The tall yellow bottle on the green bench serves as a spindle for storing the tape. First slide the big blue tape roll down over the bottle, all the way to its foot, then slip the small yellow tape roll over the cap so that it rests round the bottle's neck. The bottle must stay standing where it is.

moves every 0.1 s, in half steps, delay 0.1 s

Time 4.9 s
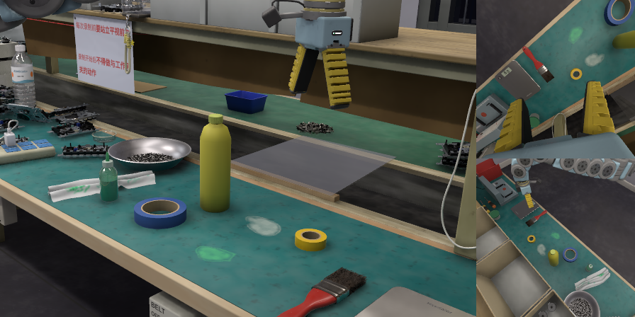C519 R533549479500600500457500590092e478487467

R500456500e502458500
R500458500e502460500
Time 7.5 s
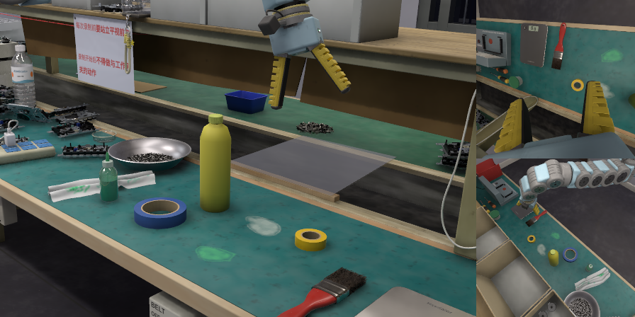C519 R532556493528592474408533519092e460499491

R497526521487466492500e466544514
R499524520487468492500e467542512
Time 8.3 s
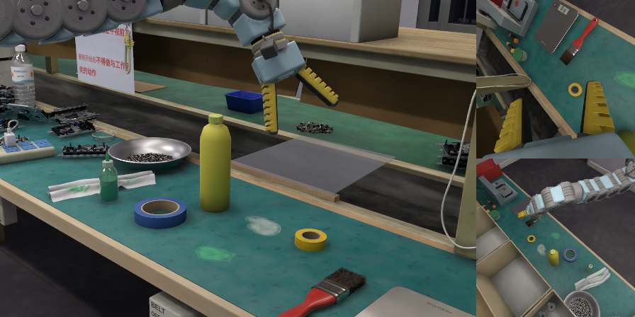C519 R529567502548584474414540469092e446520492

R461526519489470494500
R464522514491476495500
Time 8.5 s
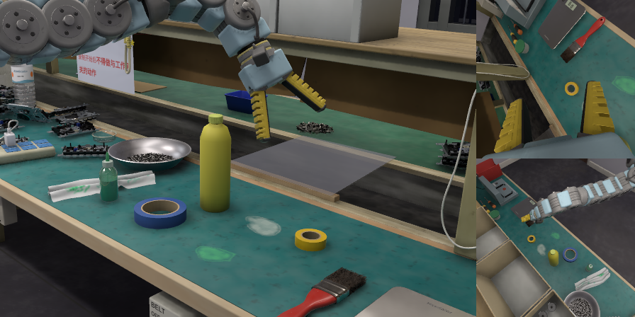C519 R524571504554581477421540454092e441527488

R468518516493482497500
R474512515493484497500
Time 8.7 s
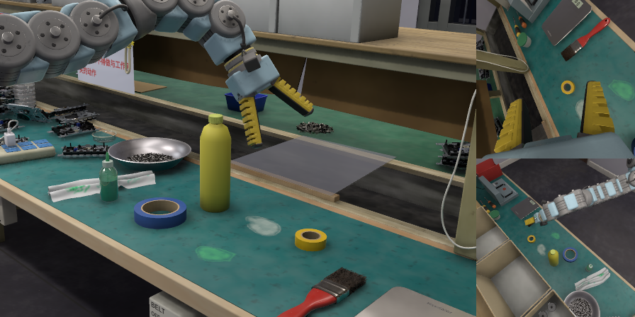C519 R520573506557580479425540447092e438530485

R474514513493484497500e498534464
R466520512491482497500e506544452
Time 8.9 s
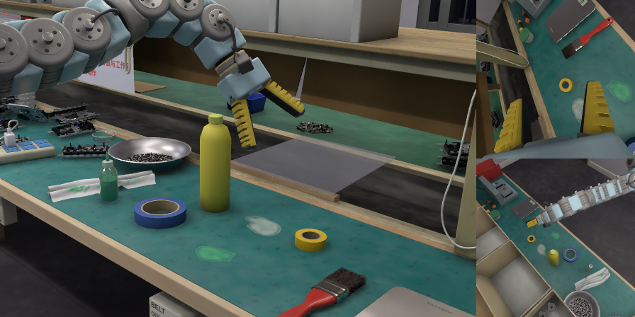C519 R518573507559579480428540443092e438534482

R460526513491478497500e506540450
R456528518491476497500e504538455
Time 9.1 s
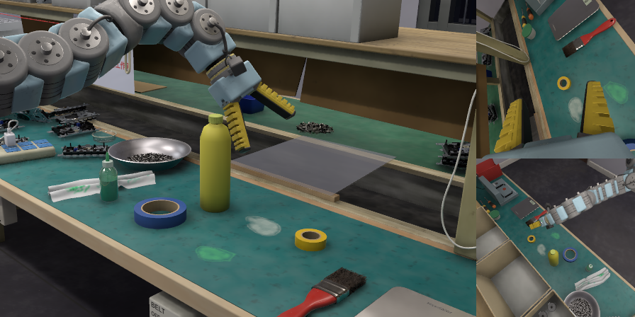C519 R514575509562577483433539436092e438538476

R452528518489474496500e499536460
R447532521487470496500
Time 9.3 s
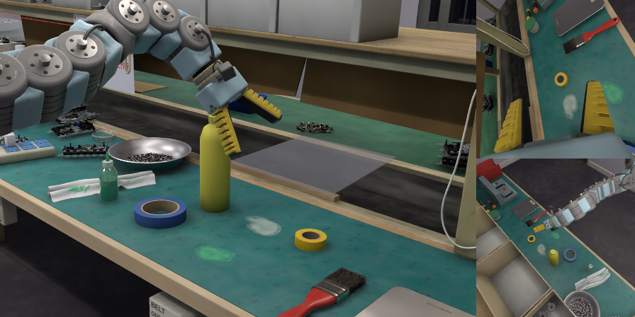C519 R507579512565574487443537426092e438542471

R441536522488468498500
R441534522488468498500
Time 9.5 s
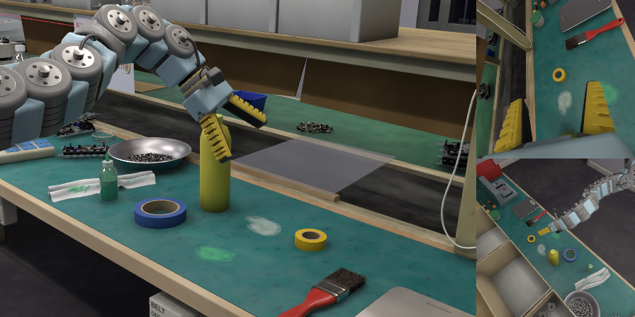C519 R502582514567573490451534420092e437546468

R443534522487466496500
R443532522489468496500e475566486
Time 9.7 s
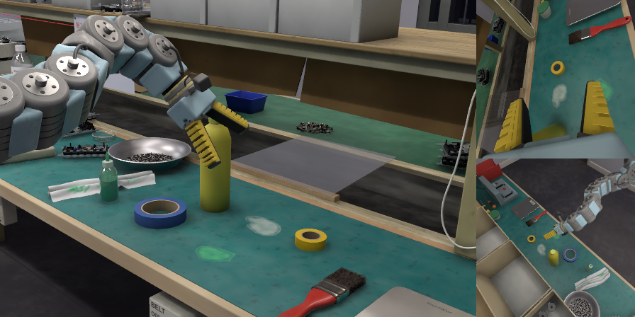C519 R495586516570572495462530412092e435549465

R443532522487468496500e472562489
R440528528489466496500
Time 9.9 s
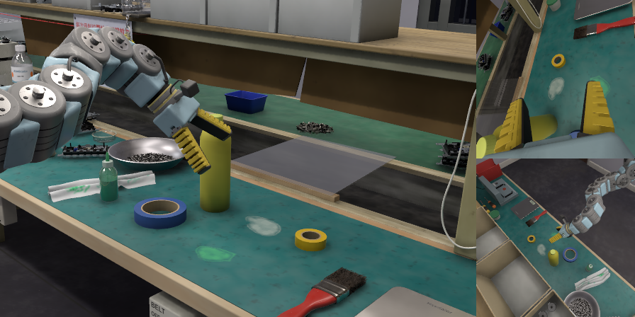C519 R489589519571570500474527407092e432557463

R442532526487466496500
R442530526487466496500
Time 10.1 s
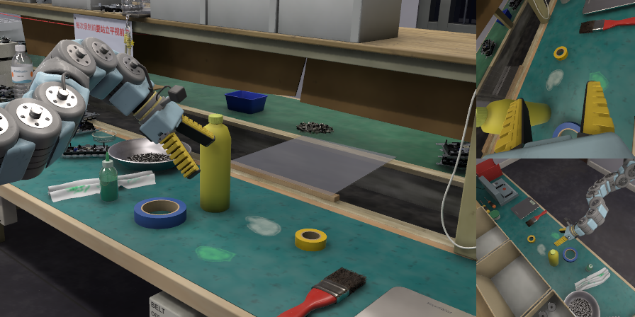C519 R482593522572569506488522403092e429559462

R441532524489468496500
R441532522489468496500e475530486
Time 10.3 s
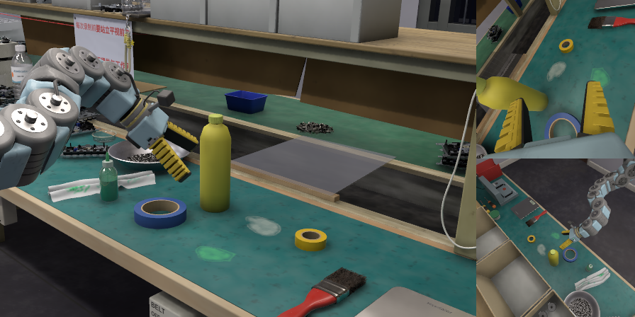C519 R475596525572568512501517401092e427562460

R441530524487466494500e472534489
R439530524487466494500
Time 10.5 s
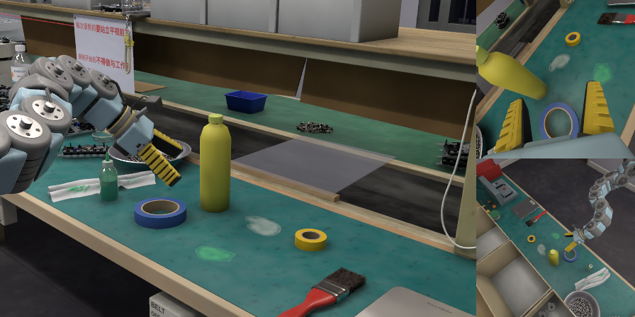C519 R468600527572567518513512402092e423565459

R441530524489468496500
R447528523489470496500
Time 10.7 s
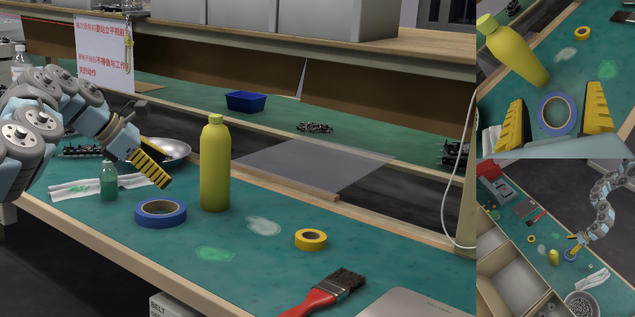C519 R461604530571567524526507404092e421567458

R456520518491476497500
R469514511494482499500
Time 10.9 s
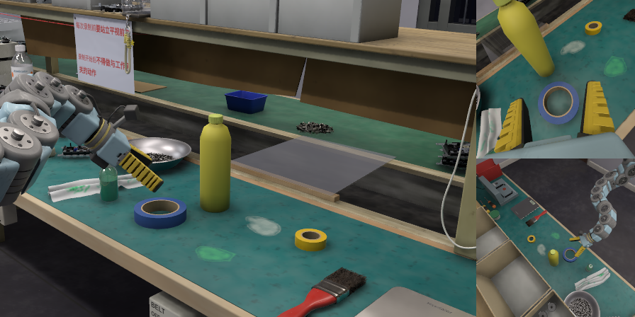C519 R456606532569567529537502407092e420568458

R485508507
R494504503
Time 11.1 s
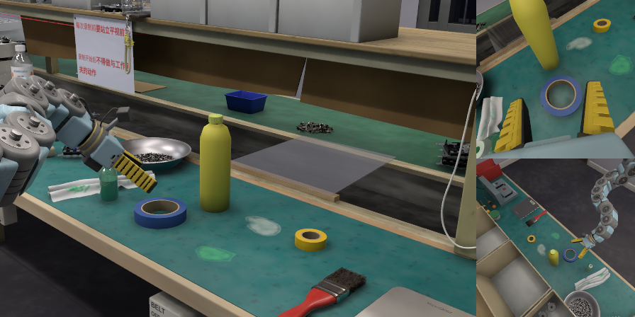C519 R453608533568567531542500409092e419568457

R498502500500498500500
hold
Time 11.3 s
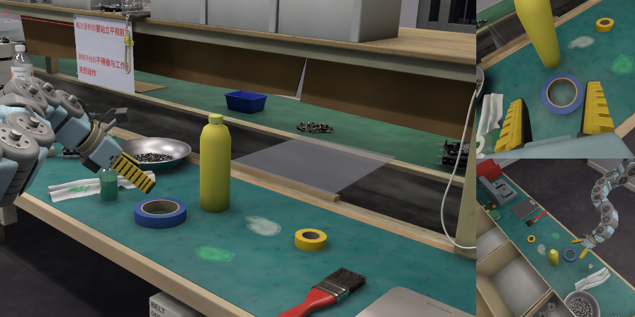C519 R453608534567567531542500409092e419569457

hold
hold
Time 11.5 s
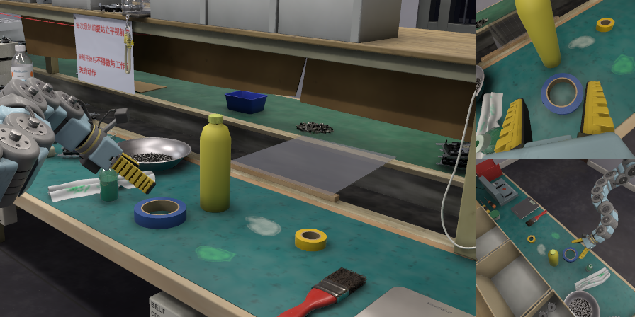C519 R453608534567567532543500410092e419569457

hold
R500502500500502500500
R498514498503506493500
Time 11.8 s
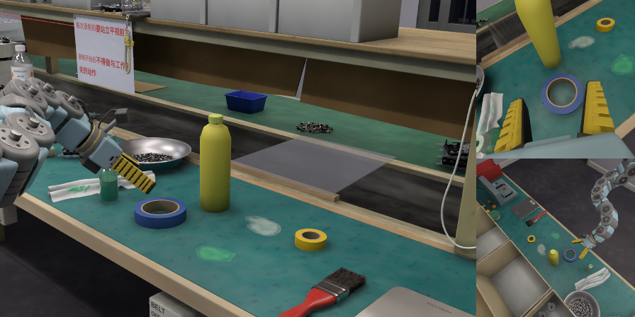C519 R453608534567567531542500409092e419569457

R493526497508510485500
R487538496508512476500
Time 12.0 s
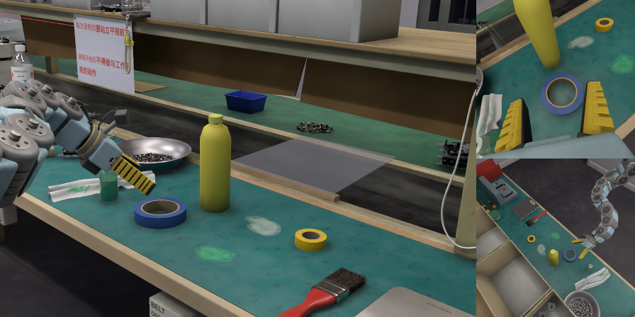C519 R452610533571564530540500408092e416572458

R489542496509514472500
R489540496510516474500
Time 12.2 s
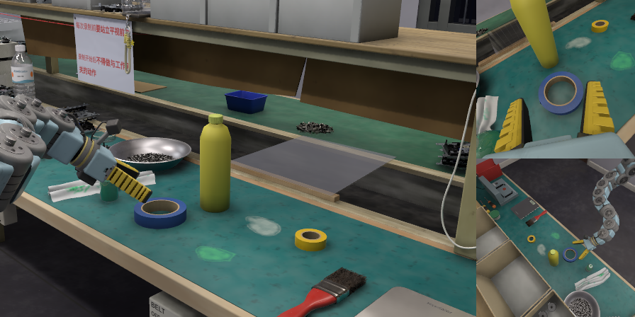C519 R451615533578556529535499406092e411577459

R491542493510516474500
R500540498509510478500
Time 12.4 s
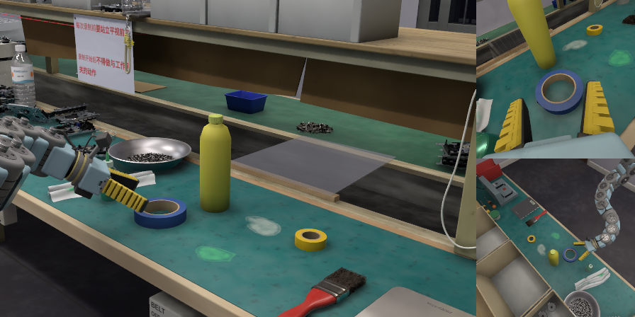C519 R450620533584547526529500404092e405582461

R512538502504504487500
R523526502501502492500
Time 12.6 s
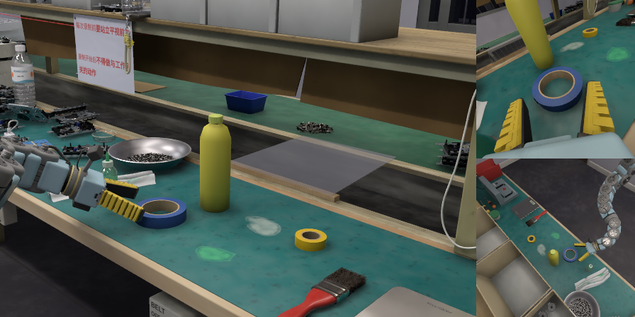C519 R452625533589539524526500404092e402586462

R519512505501500496500
R517504505
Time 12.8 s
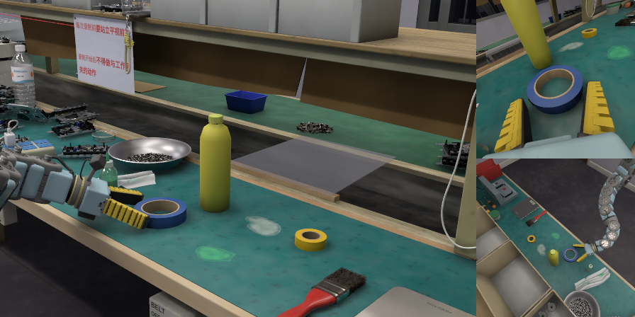C519 R453627533590538524526500403092e401587463

R519502503
R512500502
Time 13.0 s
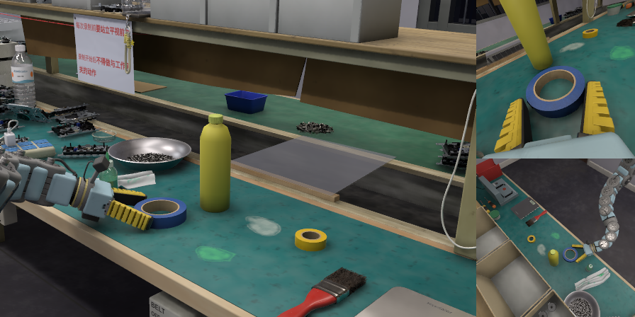C519 R455627534590537524526500403092e402586464

R504500501
hold
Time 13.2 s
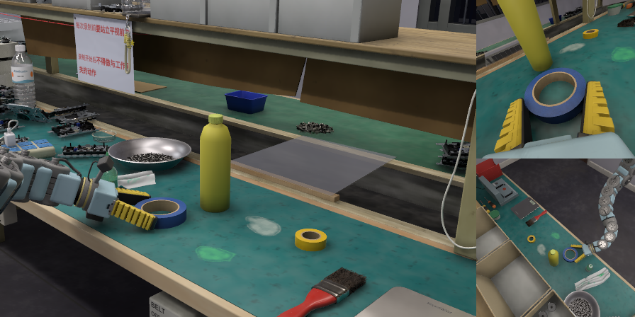C519 R456627534590537524526500404092e402586464

hold
hold
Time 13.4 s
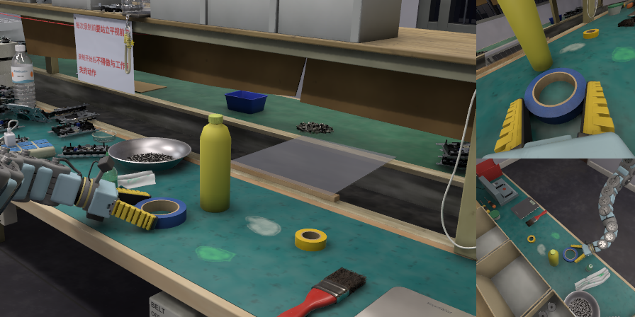C519 R456627534589537524526500404092e402586464

R504504501
R509508503
R506506501
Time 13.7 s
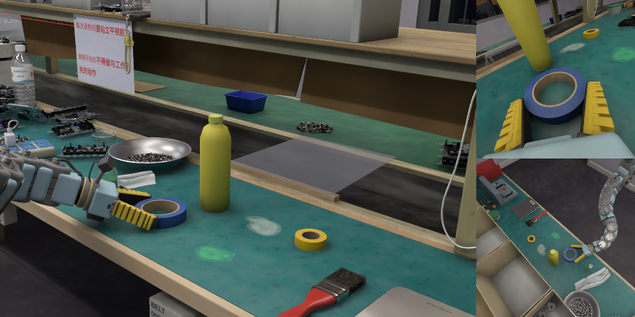C519 R457628534590537524526500403092e402587464

hold
R502504502500500502490
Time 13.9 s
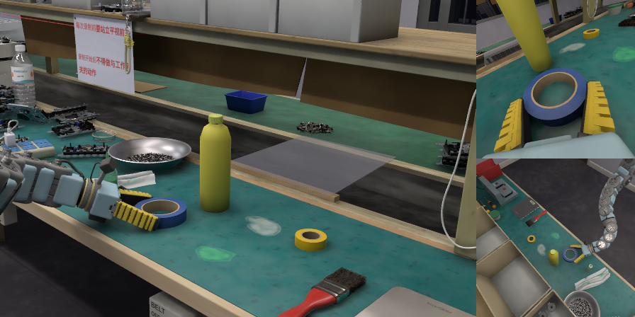C519 R458628534590537524526500404092e402587464

hold
hold
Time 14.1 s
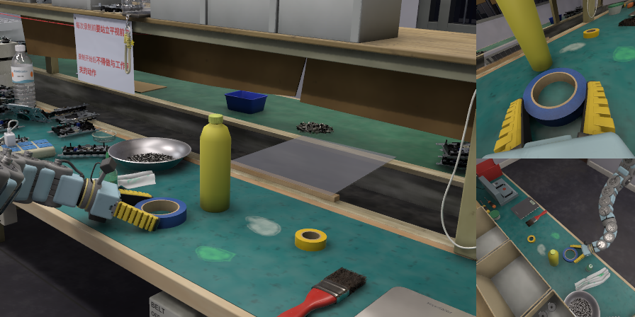C519 R458628534589538524526500403091e402586464

hold
hold
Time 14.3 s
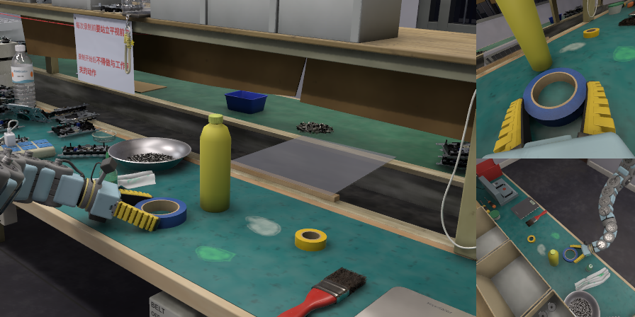C519 R458628534589538524526500403091e402586464

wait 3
R500492500
R500478500
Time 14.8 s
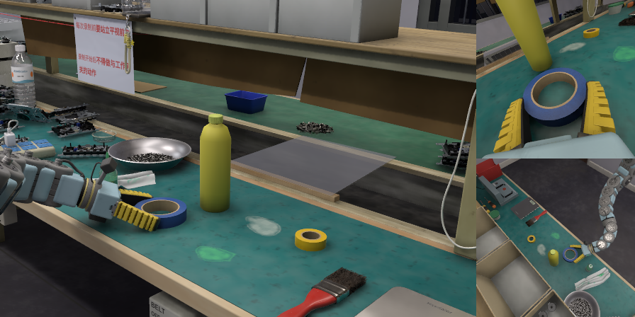C519 R458627534589538524526500403091e403586464

R502464502
R500454502
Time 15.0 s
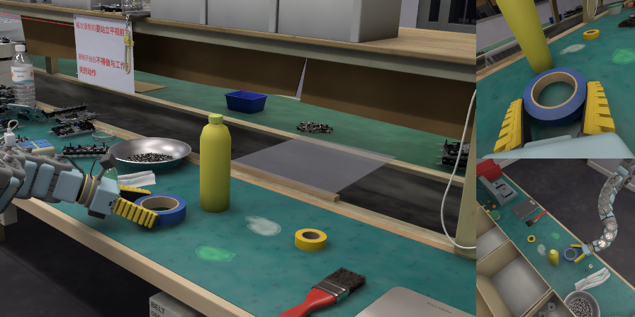C519 R458623534589538524526500404091e404584463

R490440502500496498500
R480430501500494498500
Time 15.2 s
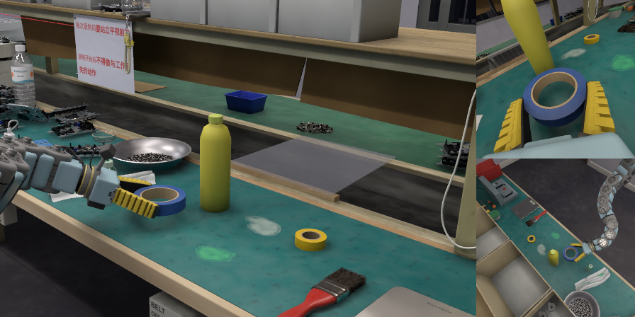C519 R455615535589538527529500404091e407581462

R468420503500490498500
R458412505500488498500e508470485
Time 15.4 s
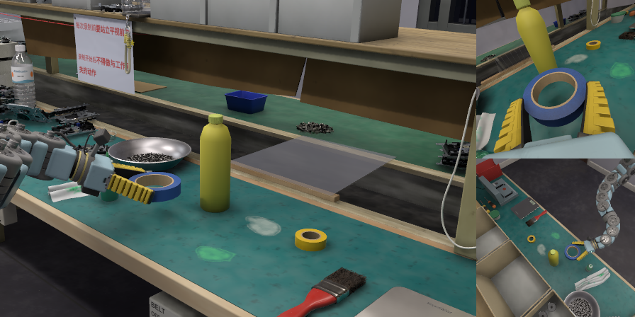C519 R451606535587538531533500406091e409577460

R454408506500486498500e500476488
R456406505500486498500e497478492
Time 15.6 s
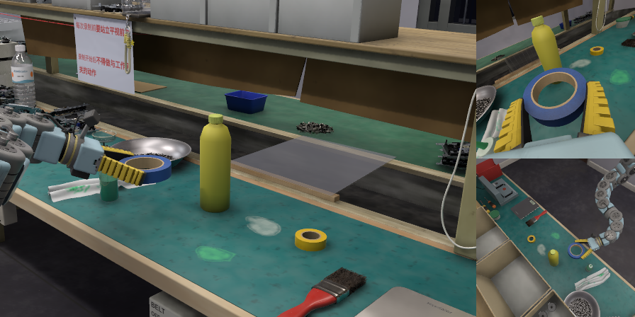C519 R447598535586538535538500407091e409574458

R465406506500486498500e501472494
R472408505500484498500e503474495
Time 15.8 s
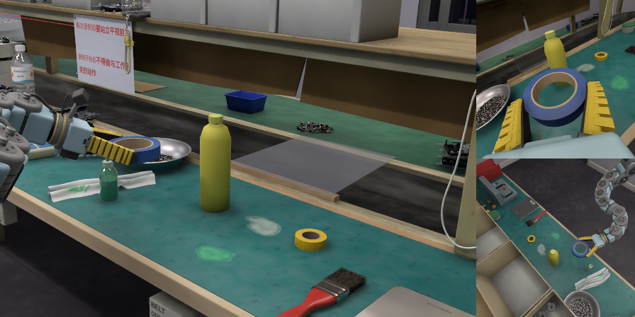C519 R441585536583538541545500410091e409571458

R493412505500482498500e512478488
R515418508502480498500e528476483
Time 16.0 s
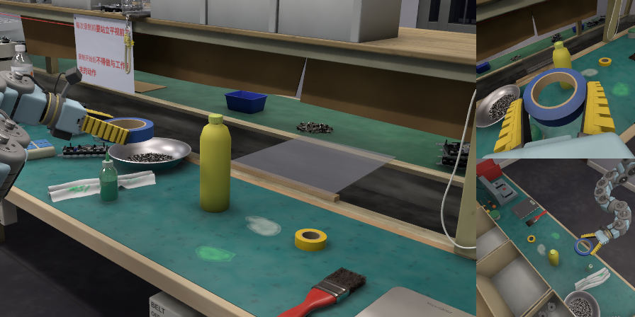C519 R440578536580539545549500413091e410568456

R538426508502478498500e540478475
R550436506500476500500e540490471
